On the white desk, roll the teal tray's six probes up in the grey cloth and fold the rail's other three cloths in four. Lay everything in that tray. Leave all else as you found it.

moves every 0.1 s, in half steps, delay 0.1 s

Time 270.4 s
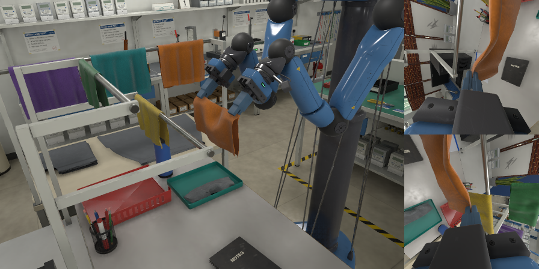C526 R495582486436567462443425466003e562606548 L518582446436566462557575534003e606604478

R494568506504500493500 L493570508505500491500
R493572508506500494500 L493570508505500491500
R493572508505500491500 L493572508504500493500
R494572506505500491500 L493572505504500493500
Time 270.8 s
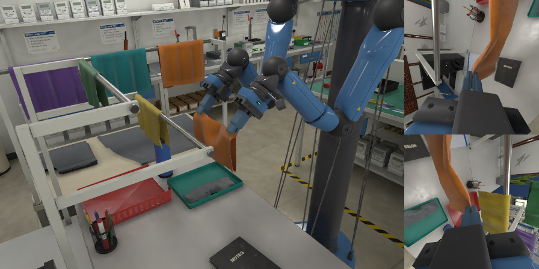C526 R493597487440572464439430463003e566608555 L517598448440571464561570537003e613607479

R493572505504500493500 L493572505505500491500
R493572505504500493500 L493570505505500491500
R493568505505500491500 L493568505507500492500
R494562503505500491500 L494562503506500494500
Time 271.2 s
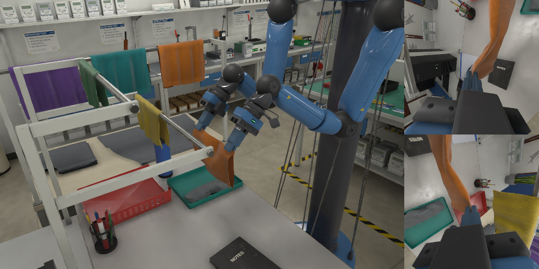C526 R492613488444576467434435461003e569610560 L515614449445576466565565539003e616608480

R496538503 L497538501
L500512500501500498500
hold
hold
